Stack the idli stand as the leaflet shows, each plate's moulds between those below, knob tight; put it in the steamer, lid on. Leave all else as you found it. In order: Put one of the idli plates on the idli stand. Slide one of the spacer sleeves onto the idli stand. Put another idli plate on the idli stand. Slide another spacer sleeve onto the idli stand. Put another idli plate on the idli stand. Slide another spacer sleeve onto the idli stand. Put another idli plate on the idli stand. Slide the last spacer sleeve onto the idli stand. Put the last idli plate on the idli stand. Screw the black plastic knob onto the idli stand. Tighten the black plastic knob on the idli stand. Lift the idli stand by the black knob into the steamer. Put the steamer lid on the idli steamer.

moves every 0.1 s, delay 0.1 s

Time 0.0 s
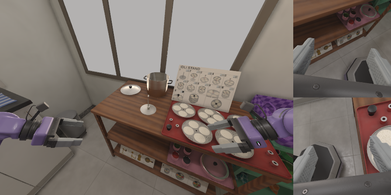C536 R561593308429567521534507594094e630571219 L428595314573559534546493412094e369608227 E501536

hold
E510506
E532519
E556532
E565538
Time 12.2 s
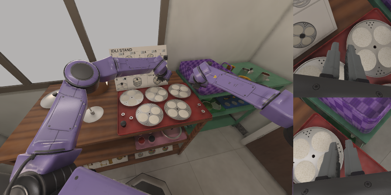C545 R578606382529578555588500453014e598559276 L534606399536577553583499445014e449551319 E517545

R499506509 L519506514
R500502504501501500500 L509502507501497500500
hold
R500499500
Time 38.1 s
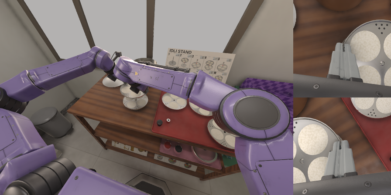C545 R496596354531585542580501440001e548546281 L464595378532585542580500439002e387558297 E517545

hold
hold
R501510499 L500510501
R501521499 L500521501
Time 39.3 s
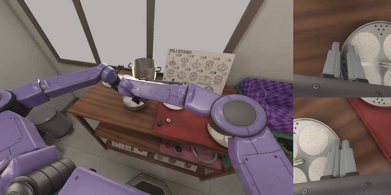C545 R497615353532585542580500439013e549554285 L464614378532585542580500439014e386563298 E517545

hold
hold
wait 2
R502490499499500500516 L500494499
R504482497499498500500 L498488498
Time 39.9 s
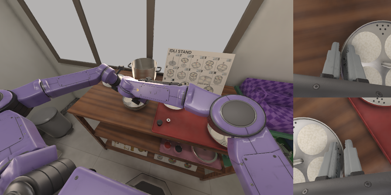C545 R497615353532585542580500440013e549554285 L464615378531585542580500440014e386563298 E517545

R512479492500493500500 L495483497
R520486485501486500500 L490481495
R527494479501481500500 L483483493
R530500476501478500500 L477485490
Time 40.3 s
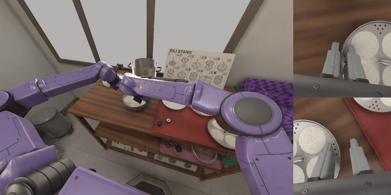C545 R501609351528585545585500447029e560549284 L462610377532585542580500439014e384563295 E517545

R530504476500478500500 L472487488
R529507476500478500500 L469488487
R529508476500478500500 L467489487
R530509475500478500500 L467489487
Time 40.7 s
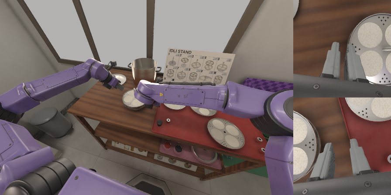C545 R509610344517585551594500467029e574547281 L455606374532585542580500439014e380567290 E517545

R530509474500478500500 L468490487
R530509475500478500500 L470491487
R529509475500478499500 L473492488
R528508477500479499500 L477493490
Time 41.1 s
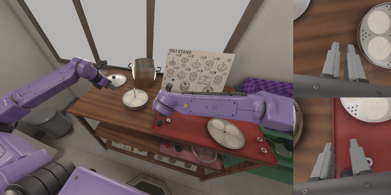C545 R520613335502584554600501495029e597550272 L443602369532585542580500439014e374575282 E517545

R523507480500483500500 L481494492
R518505485500487500500 L484495494
R511503491 L490497496
R505502496500496500500
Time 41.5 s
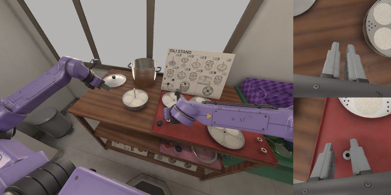C545 R527615329493584554599500513029e606552266 L437600367532585542580500439014e373579279 E517545

hold
hold
hold
hold
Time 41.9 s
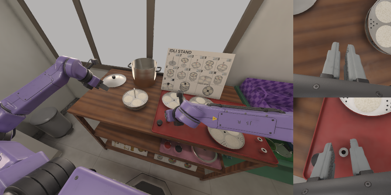C545 R528616328491584554599500516029e608553264 L436600366532585542580500439014e372580278 E517545

R499507500
R499514501
R499519500
R499519500 L500500500
R500517500
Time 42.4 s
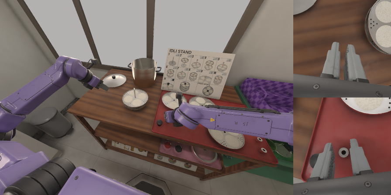C545 R528620328491584554599500516029e608555266 L436600366531585542580500439014e373580278 E517545

R500514500
R500510500
hold
hold
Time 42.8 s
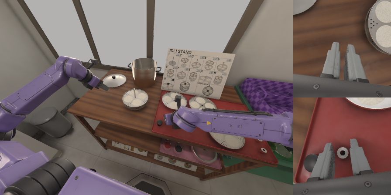C545 R528624328491584554599500516029e607557267 L436600366531585542580500439014e372580278 E517545

R500500500500500500470
hold
hold
hold
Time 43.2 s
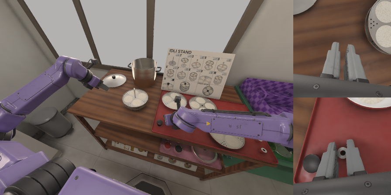C545 R528624328491584554599500516018e607557267 L436600366531585542580500439014e372580278 E517545

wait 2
R499488500
R496477503
R485467512500499500500
R472466521500497500500
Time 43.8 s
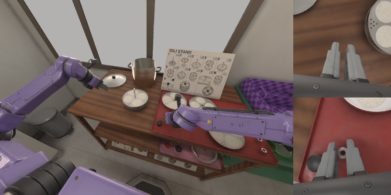C545 R527619330491584554599500516018e606554267 L436600366531585542580500439014e372580278 E517545

R460466530500496500500
R454468534500495500500
R453469535501495500500
R452469535501495500500
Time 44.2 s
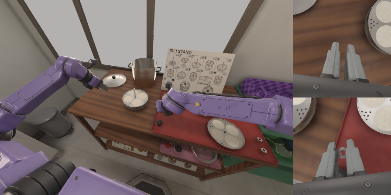C545 R513608339489584553598500521018e594550274 L436600366531585542580500440014e373580278 E517545

R452469536501494501500
R452470537501494501500
R452470537501494501500
R453470536501495500500
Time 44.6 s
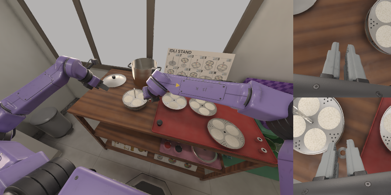C545 R497599351485584552596500527018e578549281 L436600366531585542580500440014e373580278 E517545

R453471535501495500500
R455474534501495500500
R462481529501496501500
R471488523501497501500
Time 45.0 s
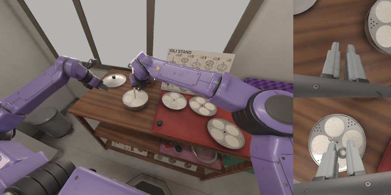C545 R483590362483584551595500532018e559550284 L436600366531585542580500440014e373580278 E517545

R483494514
hold
hold
hold
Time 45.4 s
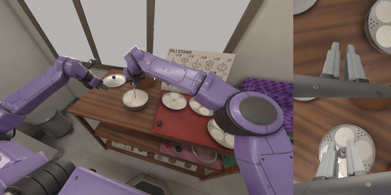C545 R478589365481584551594500534018e553551285 L436600366531585542580500439014e373580278 E517545

hold
R500504500
R500508500
R500510500
R500510500
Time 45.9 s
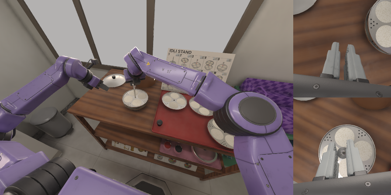C545 R478590366481584551594500534018e553552285 L436600366531585542580500439014e373580278 E517545

R500509500
R500508500
hold
hold
